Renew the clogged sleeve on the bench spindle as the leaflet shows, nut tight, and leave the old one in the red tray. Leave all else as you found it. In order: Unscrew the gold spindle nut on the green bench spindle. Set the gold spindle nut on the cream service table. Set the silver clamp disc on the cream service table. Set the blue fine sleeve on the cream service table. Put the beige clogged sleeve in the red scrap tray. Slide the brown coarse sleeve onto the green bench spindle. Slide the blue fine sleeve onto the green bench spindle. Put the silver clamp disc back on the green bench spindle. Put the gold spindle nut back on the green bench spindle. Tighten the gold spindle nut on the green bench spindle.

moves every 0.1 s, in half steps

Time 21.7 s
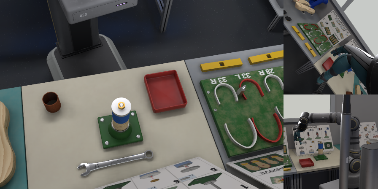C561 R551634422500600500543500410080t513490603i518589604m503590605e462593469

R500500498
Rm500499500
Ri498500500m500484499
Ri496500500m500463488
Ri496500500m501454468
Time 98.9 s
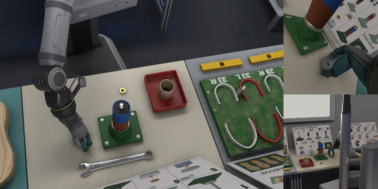C561 R475703321500600500554500416042t513510604i518565605m503566605e463629415

R498484500
R500466502
R507444503
R515432505500502500500
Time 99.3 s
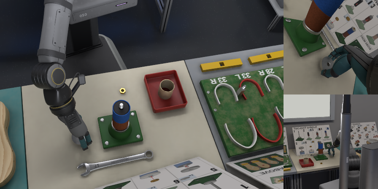C561 R475699322500600500554500416042t512510604i518565605m503565605e463627416

R524416505500506500500
R535402509500508500500
R541390512500508500500
R544386513500508500500
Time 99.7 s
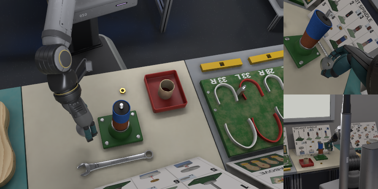C561 R480683323500600500551500414042t512510604i518564605m503565605e467620421

R543384511500510500500
R543386511500510500500
R546394513500510502500
R548408512500508502500
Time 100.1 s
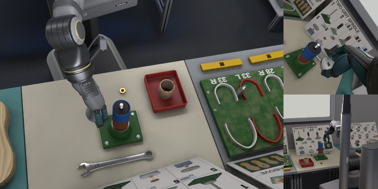C561 R488663325500600500545500411042t512510604i518564605m503565605e472615425

R557434516500508500500t502514499i499490499
R563462517500506500500
R561486518500506500500e534494517
R550502514500504500500
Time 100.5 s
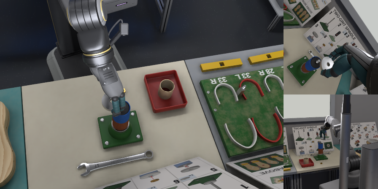C561 R499654328500600500541500409042t513509605i518564605m503565605e477614428

R530518508
R515526503
R504522501
hold
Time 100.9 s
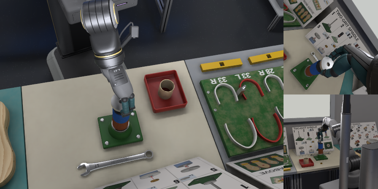C561 R503658329500600500541500409042t513509605i518564605m503565605e479614429

R498502500
hold
hold
hold
R500504500t500515498m501495499
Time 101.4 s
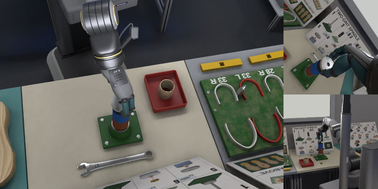C561 R503658329500600500541500409042t513509605i518564605m503565605e479613429

R502510498
R502516498
R502520498
R500524500
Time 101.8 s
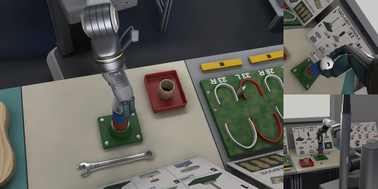C561 R503661329500600500541500409042t513509605i518564605m504565605e479614429

R500526500
R498518500
hold
hold
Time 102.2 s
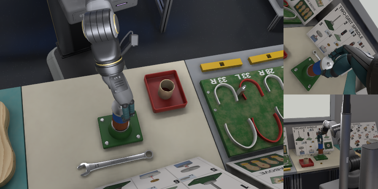C561 R503664329500600500541500409043t513509605i518565606m504565605e480614429

hold
R500502500t500507500i499495500m500497500
Rt499500500i500499500m500499500
Rt500499500i500501500m500501500
Rt500499500i500502500m500502500
R498500500t500498500i500502500m500502500
Rt500497500i500503500m500503500
Rt500494500i500509500m500508500
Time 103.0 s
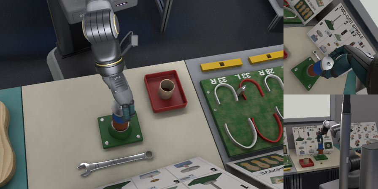C561 R503665329500600500541500409049t512506605i518567606m504568605e480614429

Rt500497500
hold
hold
R500490500t500494500i500506500m500507500
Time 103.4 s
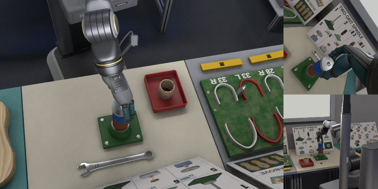C561 R503664329500600500541500409059t512503605i518575606m503575605e480614429

R500472500t500490500i500510500m500511500
R500458500
R500452500
R500462498
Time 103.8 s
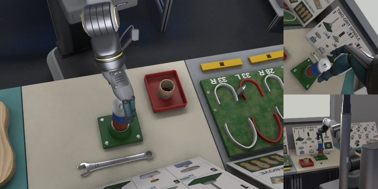C561 R503659329500600500541500409079t512493604i518585605m503585605e479614429

hold
hold
R498498500
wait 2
Rm500499500
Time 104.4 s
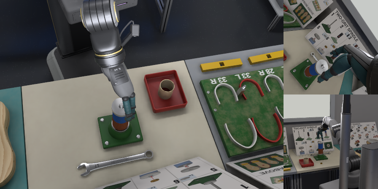C561 R503656329500600500541500409079t512493604i518585606m503586605e479614429

Rt500499500i498502500m500488499
Rt500498499i496503499m500467488
Rt501497499i496504498m501457470
Ri497503499m502467461
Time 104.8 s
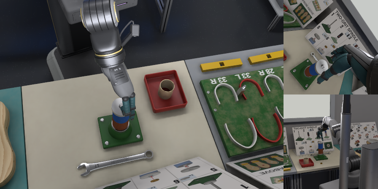C561 R503656329500600500541500409070t512491604i515587605m503560598e479614429

Rt500498500
hold
Rm500499495
hold
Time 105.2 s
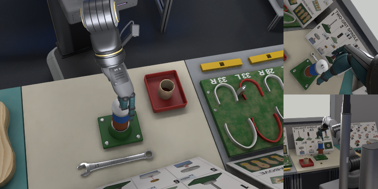C561 R503656329500600500541500409061t513489603i513589604m505537563e479614429

R500500510500498500500t500507501i499495501m500500499
R500500531500494500500t500511499i499490499
R499502553500488500500t500513494i500489495
R499510572500484500500t500510493i500488488
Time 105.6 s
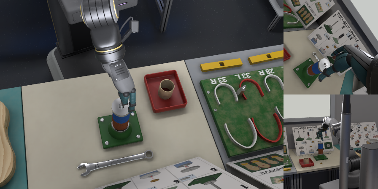C561 R503656333500600500543500410046t513499602i513578603m505537562e478610433

R498530576500480500500t500506493i501489488
R501558569502478500500i501490492
R500582559502478500500i501490497
R499598553502476500500i500495500
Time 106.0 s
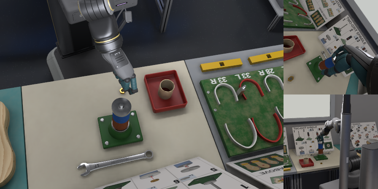C561 R503665346500600500554500416027t513510602i514564591m505537562e475602442

R499606551500476500500t499498489i500495500
R499610551500474500500t500507493i500498500
R500608549502476500500t500510495
R500604547502476500500t501507499
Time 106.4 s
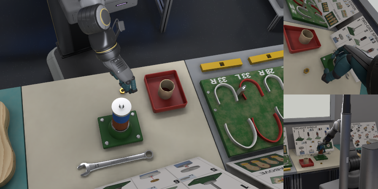C561 R503684355500600499567500425022t513513591i514560591m505537562e471602441

R499590541502480500500t500500499i501497499m500500499e490512480
R499570533500484500500t500497500i500499500m500499500
R500544520500488500500t500502500m500500501
R500522510m500500501
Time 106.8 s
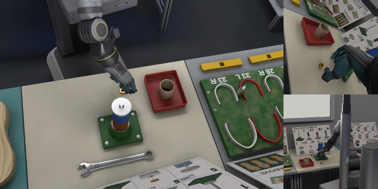C561 R503698361500600500574500433020t513514591i514559591m505536562e469604438

Rt501504500
Rt500501499i500498499m500500499
Rt500502499i500501500
Rt500501500
R498508500
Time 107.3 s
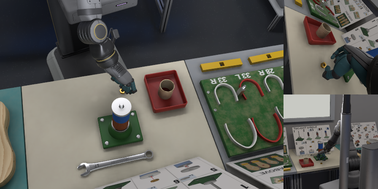C561 R503699362500600500575500434016t514519590i514559591m505537562e469604438

R498524500500496500500
R498534502500494500500t500501500i500499500
R498534500500494500500t500504499i500496499m500500499
R500528500t501505500i501496500m500500501
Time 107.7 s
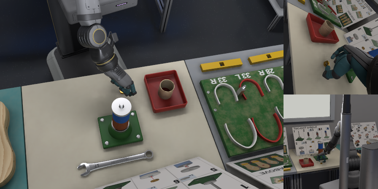C561 R503703362500600500577500436015t514520590i514558591m505537562e468606435

R500524500i501496501m500500501
R500518500i500496501
Rt500502500i500495500
Rt500502500i500495500
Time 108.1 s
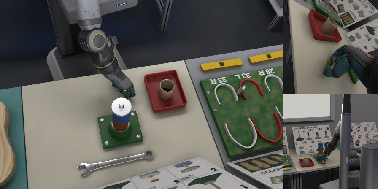C561 R503707362500600500577500436008t515524591i515553591m505536562e468608433

Rt500503500i500495501
Rt500499500i500499500
Rt500502498i500498498m500500498
Rt501505497i501496497m500500497
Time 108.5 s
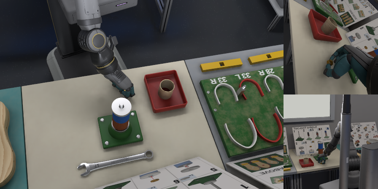C561 R503707362500600500577500436007t514524590i515551591m505536562e468608433

hold
Rt501506498i501495498m500500497
hold
R500494500i501494498m500500497
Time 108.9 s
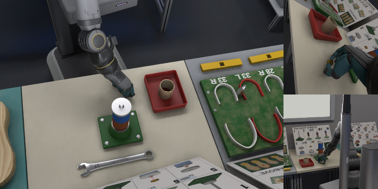C561 R503707362500600500577500436006t515525590i515551591m505537558e468608433

R500482500
R500468498
R499460494500502500500m500500498
R499446488500506500500
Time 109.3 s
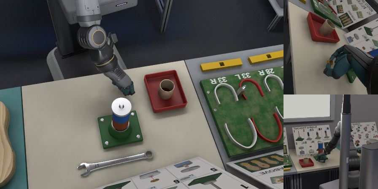C561 R503703362500600500577500436006t515525590i515551591m505537556e468606435

R499428478500512500500
R499408467500518500500m500501498
R498394462500520500500
R499384459500522500500
